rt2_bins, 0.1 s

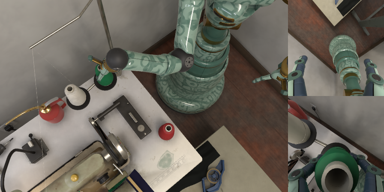R 337 -449 173, -8 -47 -88, -99 12 2, 36, tips 0 -23 95, 0 24 96. L 325 134 219, 0 0 -100, 0 -100 0, 83, tips 0 50 96, 0 -49 97. Camera 653 -252 1004, -28 -3 -96, -12 99 0

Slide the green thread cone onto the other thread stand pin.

0 128 128 128 128 128 128 190 128 128 128 128 128 128 128 128 128 128 128 128 0 128 128 128 128 128 128
